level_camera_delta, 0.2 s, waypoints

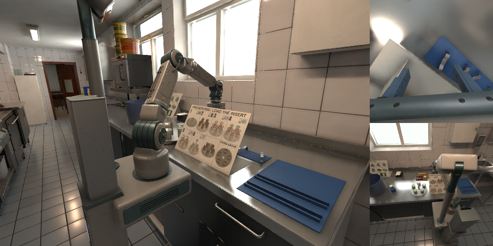R 195 273 1082, 2 100 -9, 100 -2 -9, 81. Base. Camera 429, -1 25 97, 100 3 0

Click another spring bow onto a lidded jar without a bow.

R546516456503481501500 B500500500
